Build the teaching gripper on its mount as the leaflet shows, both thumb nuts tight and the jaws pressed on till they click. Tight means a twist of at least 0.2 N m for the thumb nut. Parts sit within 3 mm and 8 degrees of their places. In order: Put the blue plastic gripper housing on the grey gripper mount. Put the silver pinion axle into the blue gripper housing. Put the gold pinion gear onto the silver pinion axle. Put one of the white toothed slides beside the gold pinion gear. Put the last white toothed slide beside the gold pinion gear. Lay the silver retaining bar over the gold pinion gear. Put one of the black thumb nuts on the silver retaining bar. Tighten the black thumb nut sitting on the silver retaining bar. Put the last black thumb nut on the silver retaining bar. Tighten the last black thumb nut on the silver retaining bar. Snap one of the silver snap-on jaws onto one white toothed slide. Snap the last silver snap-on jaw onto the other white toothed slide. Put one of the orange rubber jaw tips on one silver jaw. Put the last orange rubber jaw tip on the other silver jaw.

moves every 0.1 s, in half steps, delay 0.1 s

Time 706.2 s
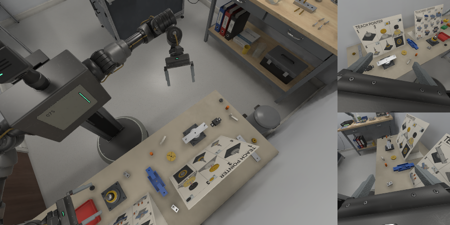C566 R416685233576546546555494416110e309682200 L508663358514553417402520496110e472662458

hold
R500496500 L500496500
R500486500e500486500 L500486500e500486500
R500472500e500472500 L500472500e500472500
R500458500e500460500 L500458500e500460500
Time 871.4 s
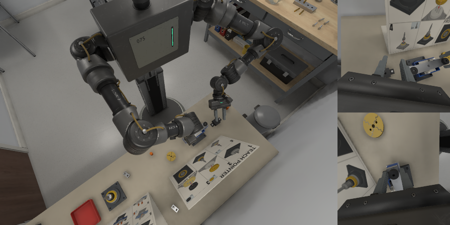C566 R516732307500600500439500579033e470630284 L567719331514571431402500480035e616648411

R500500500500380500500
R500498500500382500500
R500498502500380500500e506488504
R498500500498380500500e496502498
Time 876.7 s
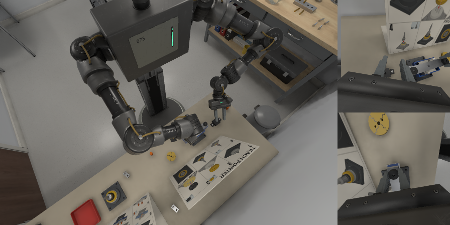C566 R516732307500600500440500580025e467638284 L567719331514571431402500480035e616648412

hold
hold
hold
R498500500500522500500e498498498
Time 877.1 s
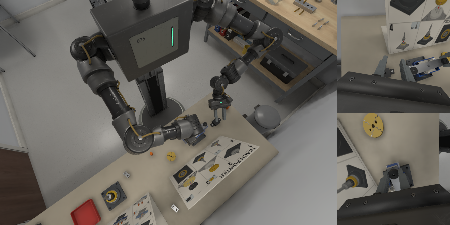C566 R516732307500600500448500585025e466639284 L567719331514571431402500480035e616648412

R498500500500538500500e500494498
R500500500500532500500
hold
hold
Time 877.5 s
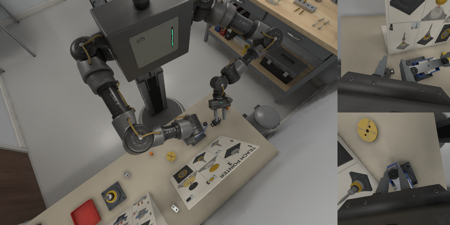C566 R516732307500600500463500593025e466638284 L567719331514571431402500480035e616648412

hold
R500500500500502500510
hold
hold
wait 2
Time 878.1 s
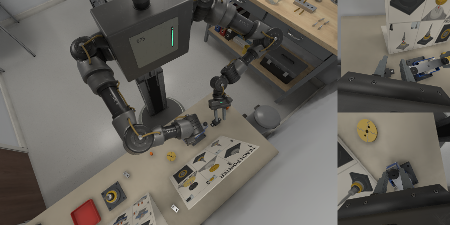C566 R516732307500600500464500593035e466638284 L567719331514571431402500480035e616648412

hold
R498498500500478500500
R498498500500438500500
R500500500500406500500e510472499
R500500502500394500500
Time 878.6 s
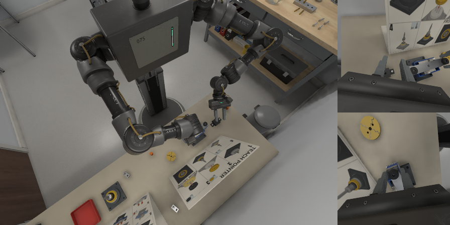C566 R516732307500600500448500586035e467637284 L567719331514571431402500480035e616648412

R500500502500392500500
R500500500500392500500
R500498498500392500500e514468503
R500498500500392498500
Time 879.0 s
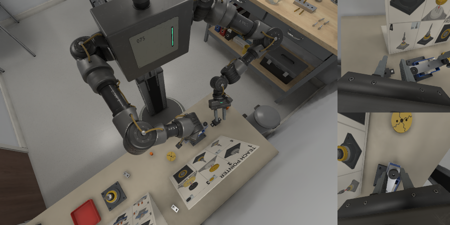C566 R516732307500600500404500528035e469632284 L567719331514571431402500480035e616648412

R500498502500390498500
R498500500498392500500
R500500500498392500500
R500500500500394500500e510482505
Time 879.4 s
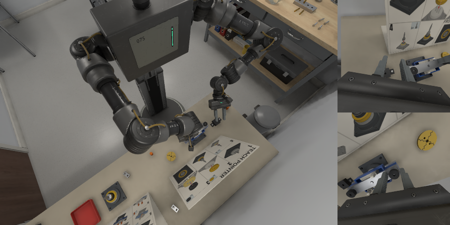C566 R516732307500600500411500454035e472626285 L567719331514571431402500480035e616648412

R500500500500392500500e504494502
R498500500500394500500e498500498
R500500500500414500500
R500498500500456500500
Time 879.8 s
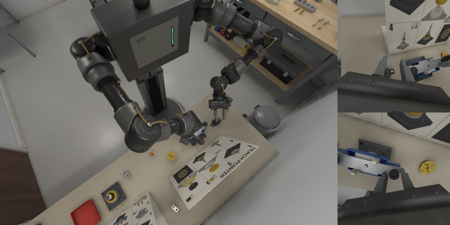C566 R516732307500600500466500406035e474624285 L567719331514571431402500480035e616648412

R500498500500486500500
hold
hold
R498484498500502498500
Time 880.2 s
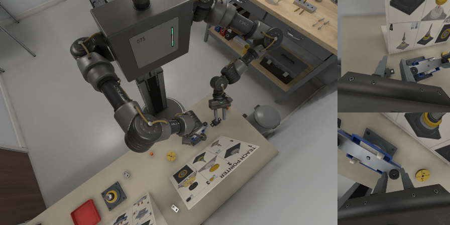C566 R516732307500600500486500401035e474623286 L567719331514571431402500480035e616648412

R495466492498504498509
R486456481496506494500
R473458466495510488500
R458474445492518481500
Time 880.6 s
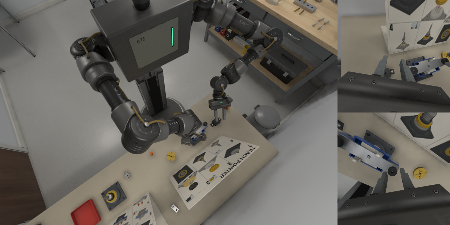C566 R515727306502600498484499401038e472619284 L567719331514571431402500480035e616648412

R444490428488522475500
R437506419486526473500
R435512415486526471500e370530454
R435514415486526471500e356544461
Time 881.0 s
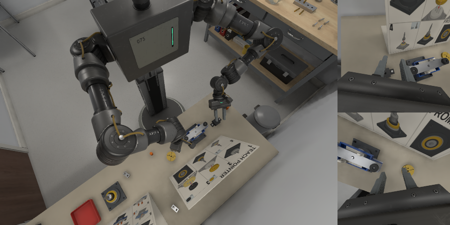C566 R505724292517598490469495405044e453617273 L567719331514571431402500480035e616648412

R435514415486528471500
R435514415485528469500
R437514413484526469500
R439516409484526471500e358552511
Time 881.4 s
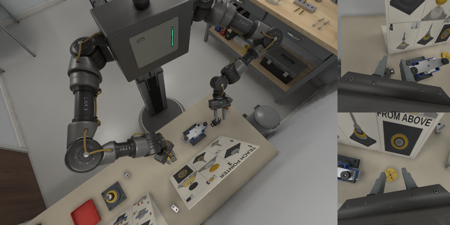C566 R494726277531592477453494412044e424625268 L567719331514571431402500480035e616648412

R444518404486526471500e373556522
R458520395486524473500e407544521
R477522391486522475500
R503526391488516481500
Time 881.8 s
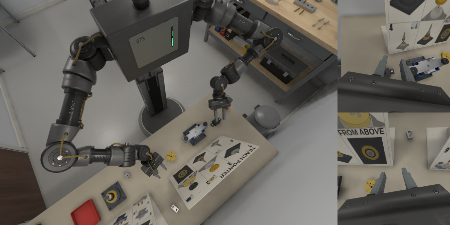C566 R481730256543581460435497424044e400634271 L566719331515571431402500480035e616648412

R526526400493510487500
R545526412495506492500
R552524424
R553522436500500498500
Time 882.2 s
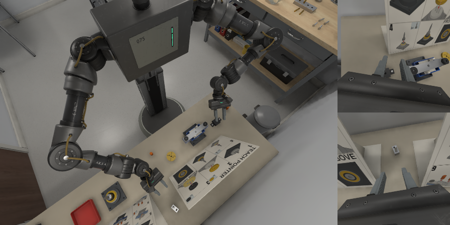C566 R484735235547574451428499431044e403641272 L567719331515571431402500480035e616648412

R552520444
R544516452500500498500
R539516461e559516505
R532512467
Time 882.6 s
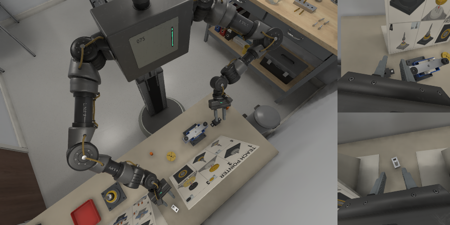C566 R492739224547573451428500431044e415646272 L567719331515571431402500480035e616648412

R526508474
R519506480
R513504487
hold
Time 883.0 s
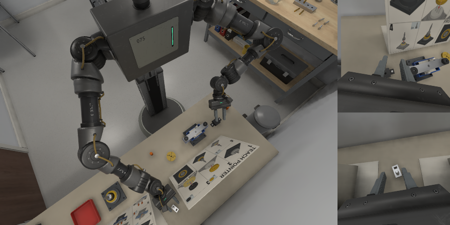C566 R498742217548573451428500431044e424648273 L567719331514571431402500480035e616648412

hold
hold
R506510494500496500500
R509520489500490500500
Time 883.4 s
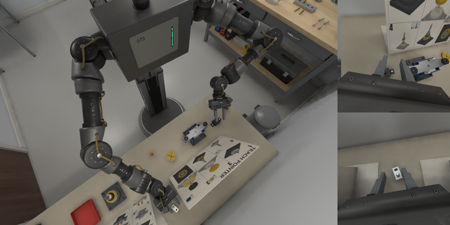C566 R499742217548573451428500431044e425649274 L567719331514571431402500480035e616648412

R513526487500488500500
R513524485500488500500
R511522487500490500500
R507516489500494500500
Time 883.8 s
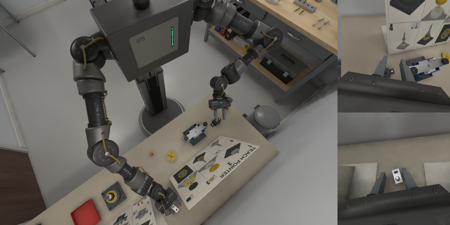C566 R501746214550573454432500426044e430653276 L567719331514571431402500480035e616648412

R504508496
R502502500498498500500
hold
R498500500500500500460
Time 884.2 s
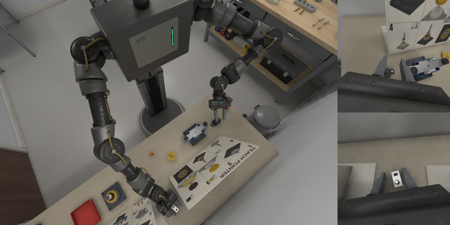C566 R503749213552573456435500424044e434656278 L567719331514571431402500480035e616648412

R500500500500500500460
R500500500500500500460
R500500500500500500471
hold
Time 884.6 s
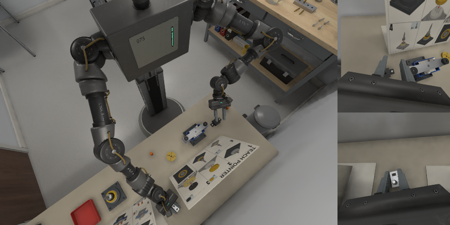C566 R503749213552573456436500423019e434656278 L567719331514571431402500480035e616648412

hold
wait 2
R500496500500502500500
R498490502500506500500
R494484506500510500500
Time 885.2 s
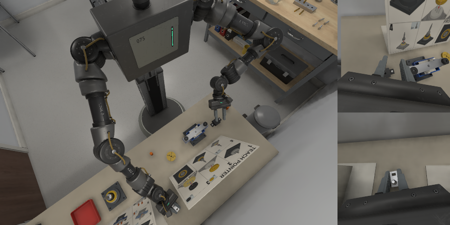C566 R502749213552573456435500424019e434656278 L567719331514571431402500480035e616648412

R489478513500510500500
R478472524500510500500
R468466533500508500500
R458464548500506500500
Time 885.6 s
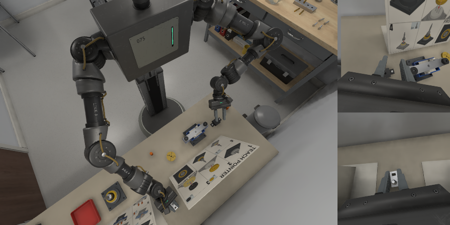C566 R499744216548573452430500429019e427651275 L567719331514571431402500480035e616648412

R452460556
R445456567502502500500
R442452575e413454493
R443450585e416458499
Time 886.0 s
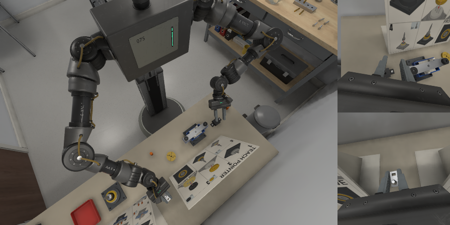C566 R489735228547573450428500431019e411643272 L567719331514571431402500480035e616648412

R449450592e424460502
R468452599500500500500
R488460605500502500500
R518470605
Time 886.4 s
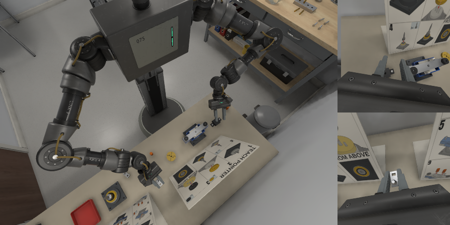C566 R481727244547573450428500431019e396636272 L566719331514571431402500480035e616648412

R544480603500504500500
R566488599500504500500
R578496596500504500500e606528492
R584500592500504502500
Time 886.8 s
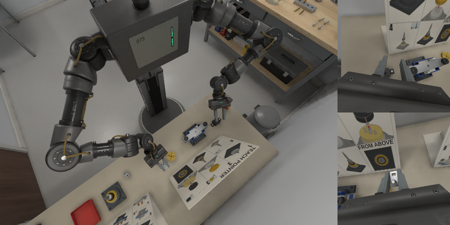C566 R490721267546573449426500433019e402638271 L567719331515571431402500480035e616648412

R583500588500504502500
R581500584500506500500
R574502578500506500500e629586552
R570502573e645556557
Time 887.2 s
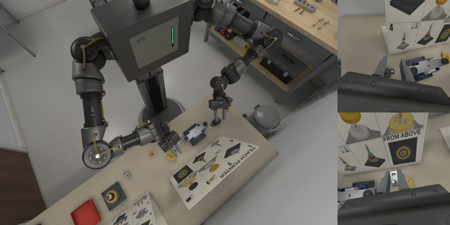C566 R504721283545573448424500435019e427648274 L567719331514571431402500480035e616648412

R566500567500504500500e682472548
R561500561500504502500e705408550
R561500555498506504500e694398569
R559502558498506504500e659424584
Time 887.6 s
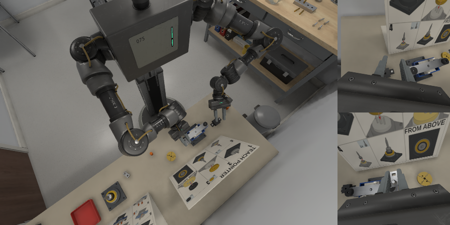C566 R518721297545572448423502436019e460647283 L566719331515571431402500480035e616648412

R552504554500506502500e617450583
R540508543e577470566
R524514526
R513518515500502500500
